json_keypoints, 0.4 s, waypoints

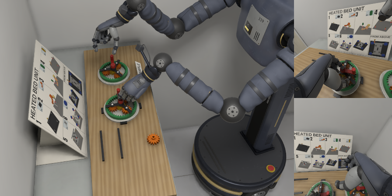R 700 -125 261, 26 39 -89, 83 -55 0, 38, tips 15 10 124, 15 82 126, 6 44 74, -10 40 66, -21 39 59. L 658 -29 93, 23 -41 -88, -89 -46 -2, 21, tips 15 -22 124, 14 -72 126, 6 -43 74, -10 -40 66, -21 -39 60. Camera 886 908 1096, -22 -64 -73, -94 34 -1
{"right": {"points": [669.2, -171.3, 367.7, 676.1, -108.8, 261.5, 724.1, -140.6, 261.5], "thumb": [15.0, 10.5, 124.2], "index": [15.0, 82.3, 125.7], "middle": [6.2, 43.7, 74.1], "ring": [-9.7, 40.3, 66.1], "little": [-20.9, 39.4, 59.2]}, "left": {"points": [630.2, 20.6, 198.5, 639.7, -38.2, 92.3, 676.4, -19.2, 93.1], "thumb": [15.5, -21.6, 124.2], "index": [14.4, -72.4, 125.8], "middle": [6.1, -43.4, 74.0], "ring": [-10.1, -40.4, 65.6], "little": [-21.1, -39.0, 59.8]}}

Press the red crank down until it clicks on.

{"right": {"points": [670.0, -171.1, 367.3, 676.8, -108.8, 261.0, 724.7, -140.4, 261.0], "thumb": [15.0, 10.6, 124.3], "index": [15.0, 82.4, 125.7], "middle": [6.2, 43.7, 74.2], "ring": [-9.7, 40.4, 66.2], "little": [-20.6, 39.3, 59.2]}, "left": {"points": [607.5, 56.3, 229.0, 609.9, -4.7, 122.5, 656.0, 19.3, 122.5], "thumb": [15.4, -10.6, 124.2], "index": [14.8, -83.3, 125.1], "middle": [6.1, -43.5, 74.2], "ring": [-10.1, -40.4, 65.8], "little": [-20.7, -39.1, 59.8]}}
